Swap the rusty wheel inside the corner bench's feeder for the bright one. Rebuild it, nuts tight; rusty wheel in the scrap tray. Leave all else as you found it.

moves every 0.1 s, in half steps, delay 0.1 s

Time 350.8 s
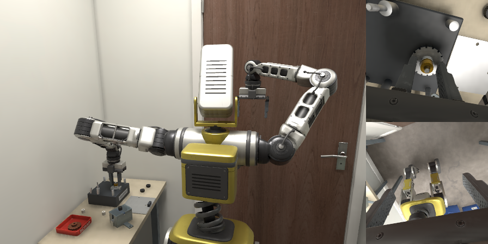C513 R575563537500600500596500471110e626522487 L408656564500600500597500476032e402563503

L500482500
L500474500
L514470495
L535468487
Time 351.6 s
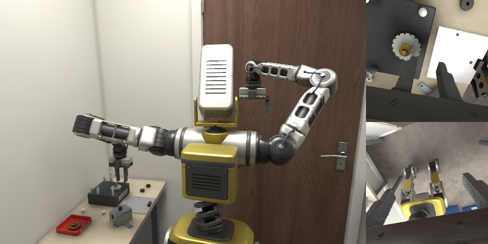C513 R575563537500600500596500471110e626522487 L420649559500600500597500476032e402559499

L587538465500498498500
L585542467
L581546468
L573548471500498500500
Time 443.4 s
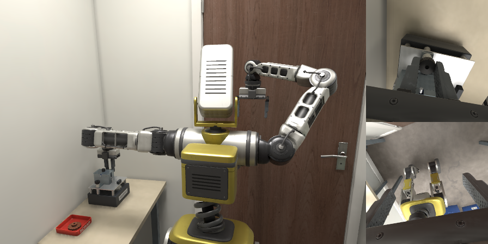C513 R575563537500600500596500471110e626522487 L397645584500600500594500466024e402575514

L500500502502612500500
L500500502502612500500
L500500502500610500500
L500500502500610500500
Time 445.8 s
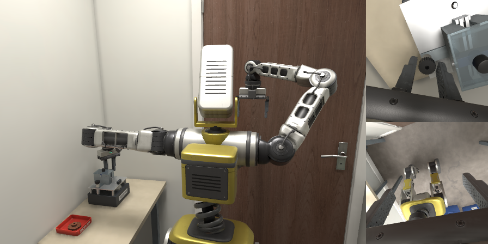C513 R575563537500600500596500471110e625522487 L396645584500600500443500418032e403575514

L500500500502390500500
L500500500502388500500
L500500500500388500500
L500500500500390500500
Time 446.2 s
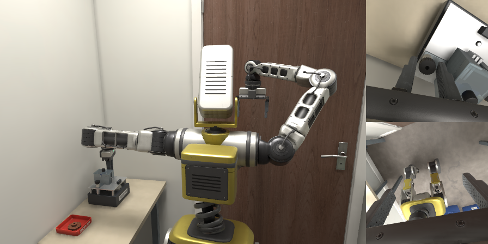C513 R575563537500600500596500471110e625522487 L397645584500600500523500403032e402575514

L500500500500390500500
L500500500500390500500
L500500500500390500500
Re500498500 L500500500500388500500e500506498
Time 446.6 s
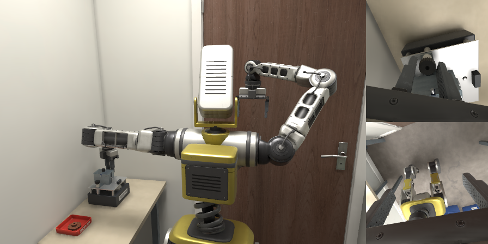C513 R575563537500600500596500471110e625522487 L396645584500600500587500452032e403574514

L500500500502388500500
L500500502502390500500
L500500500500390500500
L500500500500390500500
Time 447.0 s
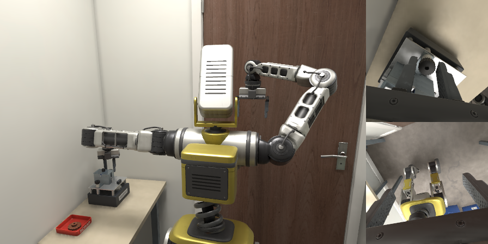C513 R575563537500600500596500471110e625522487 L396645584500600500594500533032e402575514

L500500500500390500500
L500500500500390500500
L500500500500388500500
L500500500500388498500
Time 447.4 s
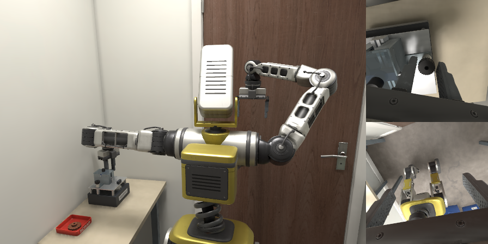C513 R575563537500600500596500471110e625522487 L397645584500600500539500592032e402574514

L500500500500390498500
Re500498500 L500500500500390500500e500506498
L500500500500390500500
L502500500500390500500
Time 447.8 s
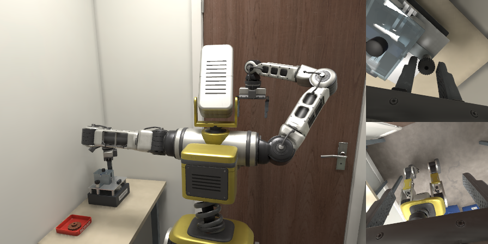C513 R575563537500600500596500471110e625522487 L396645584500600500458500591032e402575514

L500502498498390500500
L500500500500390500500
L500500500500414500500
L500500500500458500500
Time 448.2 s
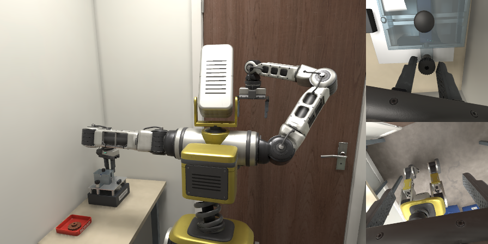C513 R575563537500600500596500471110e625522487 L397645584500600500405500532032e402575514

hold
hold
L500500500500500500468
hold
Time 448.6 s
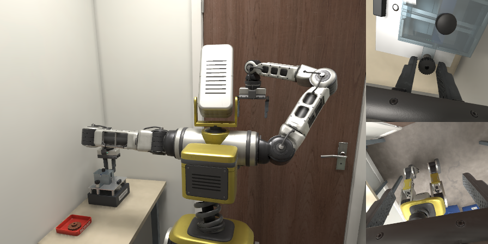C513 R575563537500600500596500471110e625522487 L397645584500600500402500522032e402575514

hold
hold
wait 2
L500500500500546500500
L500500500500594500500
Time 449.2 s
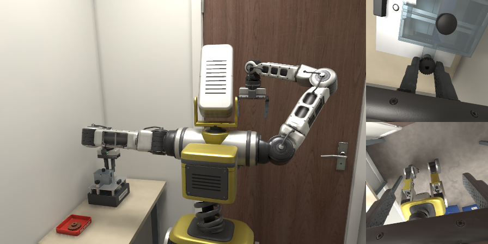C513 R575563537500600500596500471110e625522487 L397645584500600500402500521024e402575514

L500500500500610500500
L500500500500610500500
L498500500500610500500e498506500
L498500500500610500500
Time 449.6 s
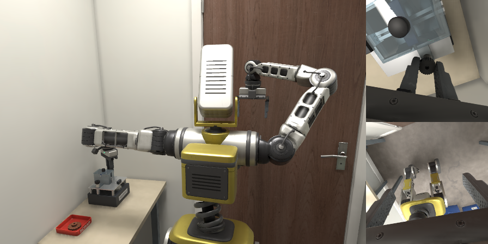C513 R575563537500600500596500471110e625522487 L397645584500600500453500588024e402575514

L498500500500610500500
L498500500500612500500
L498500500500612500500
L498500502500610500500
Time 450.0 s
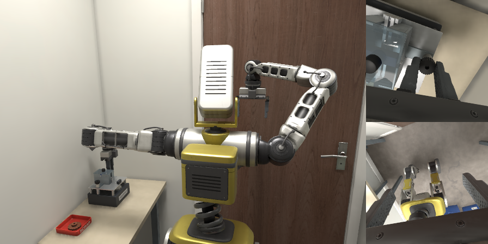C513 R575563537500600500596500471110e625522487 L397645584500600500534500594024e402575514

L498500502500610500500
L498500502500610500500
L498500502500610500500
L498500502500612500500
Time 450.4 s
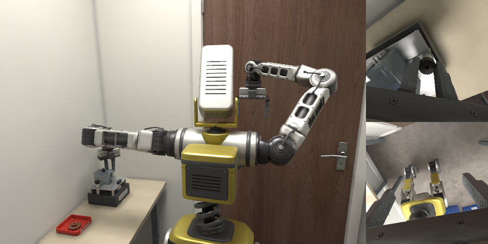C513 R575563537500600500596500471110e625522487 L397645584500600500593500538024e403574514

Re500498500 L500500502500612500500e500506498
L500500502502610500500
L500500502502610500500
L500500502500612500500
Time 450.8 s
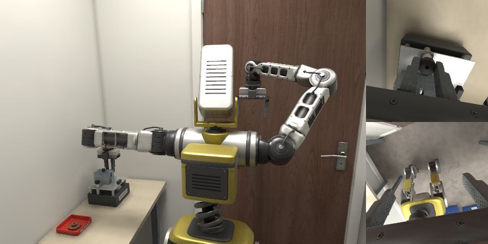C513 R575563537500600500596500471110e625522487 L396645584500600500594500466024e402575514

L500500502500612500500
L500500502500610500500
L500500502500610500500
L500500502500610500500
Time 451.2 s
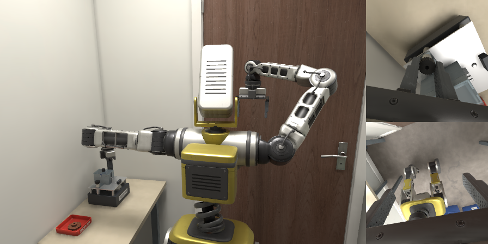C513 R575563537500600500596500471110e625522487 L396645584500600500538500407024e402575514

L500500502500610500500
L500500502500612500500
Re500498500 L500500500500612500500e500506498
L500500500500610500500
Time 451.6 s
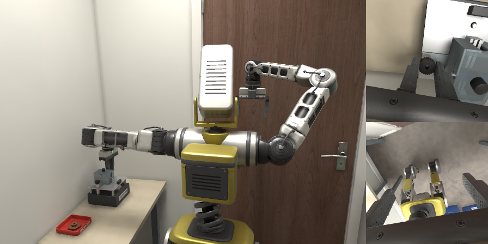C513 R575563537500600500596500471110e625522487 L396646584500600500447500415024e402575514

L500500500500610500500
L500500500500604500500
L500500500500564500500
L500500500500522500500
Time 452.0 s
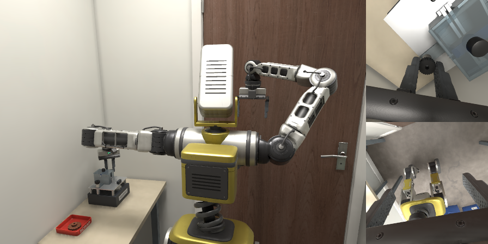C513 R575563537500600500596500471110e625521487 L396646584500600500405500470024e402575514

L500500500500504500500
hold
L500500500500500500510
L500500500500500500508
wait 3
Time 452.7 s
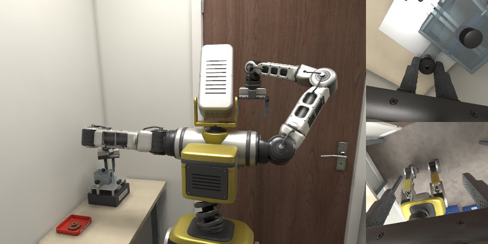C513 R575563537500600500596500471110e625521487 L397646584500600500402500480024e402575514

hold
hold
hold
L500500500500492500500
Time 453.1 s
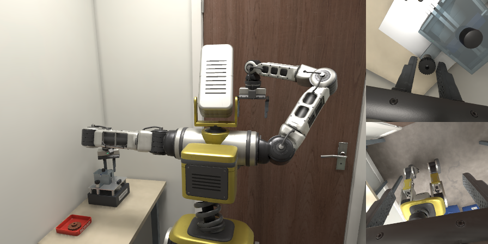C513 R575563537500600500596500471110e625521487 L397646584500600500402500480032e402575514

L500500500500454500500
L500500500500412500500
L500500500500394500500
L500500500500390500500
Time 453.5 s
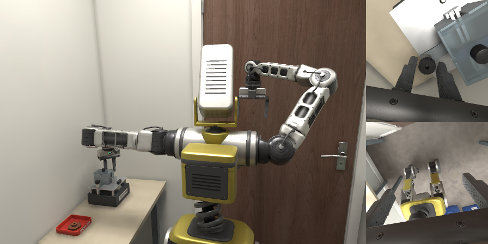C513 R575563537500600500596500471110e625521487 L396646584500600500427500432032e402575514

L500500500500388500500
L500500500500388500500
L500502500500390500500e498506500
L500500500502390500500
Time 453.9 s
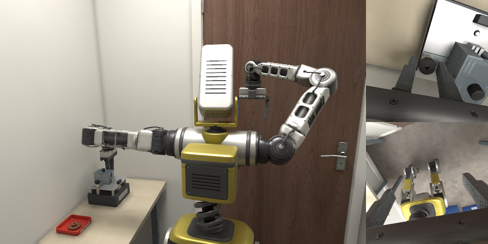C513 R575563537500600500596500471110e625521487 L396646584500600500492500400032e403574514

L500500500500390500500
L500500500500390500500
L500500500500390500500
L500500500500390500500
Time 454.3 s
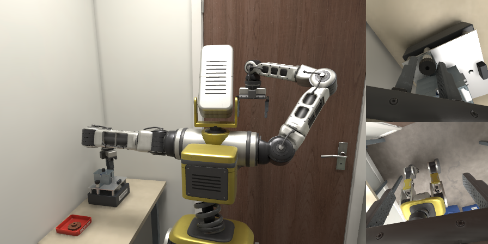C513 R575563537500600500596500471110e625522487 L396646584500600500576500434032e403575514

L500500500500388500500
L502500500500388500500
L500500500500390500500
Re500498500 L500500500502390500500e500506496
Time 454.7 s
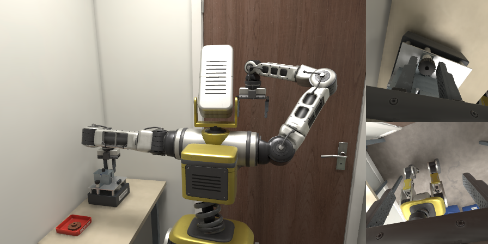C513 R575563537500600500596500471110e625522487 L397646584500600500599500512032e403574514

L500500500500390500500
L500498500500390500500
L500500500500388500500
L500500500500388500500
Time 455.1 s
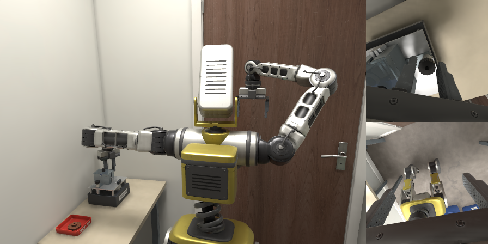C513 R575563537500600500596500471110e625522487 L396646584500600500565500576032e402575514

L500500500500390500500
L500500500500390500500
L500500500500390500500
L500500500500390500500
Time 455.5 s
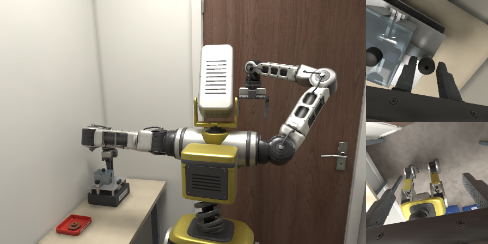C513 R575563537500600500596500471110e625522487 L397646584500600500488500599032e402575514

L500500500500390500500
L500500500500388500500
Re500498500 L500500500500388500500e500506500
Re505502506 L500500500500398500500
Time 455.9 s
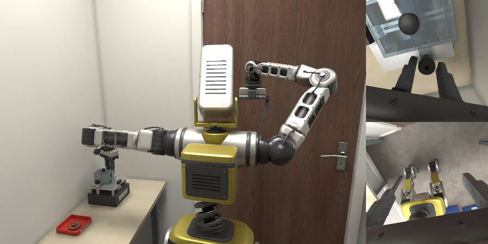C513 R575563537500600500596500471110e625521487 L396646584500600500412500548032e402575514

L500500502500436500500
hold
hold
L500500498500500500468
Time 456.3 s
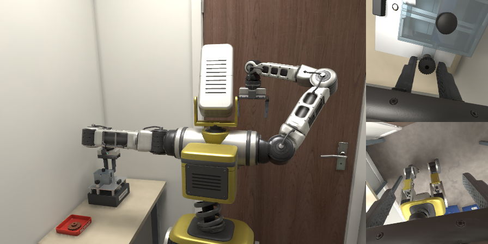C513 R575563537500600500596500471110e626522487 L397646584500600500402500522032e403575514

hold
hold
L500500500
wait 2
L500500500500546500500
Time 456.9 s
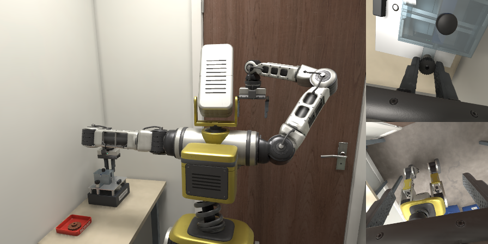C513 R575563537500600500596500471110e626522487 L397646584500600500402500521025e402575514

L500500500500594500500
L500500500500610500500
L500500500500610500500
L498500500500610500500
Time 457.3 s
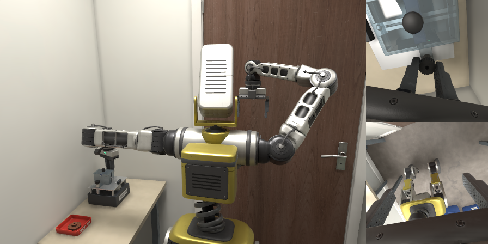C513 R575563537500600500596500471110e626522487 L397646584500600500428500570025e402575514

L498500500500610500500
L498500500500610500500e498504500
L498500500500612500500
L498500500500612500500
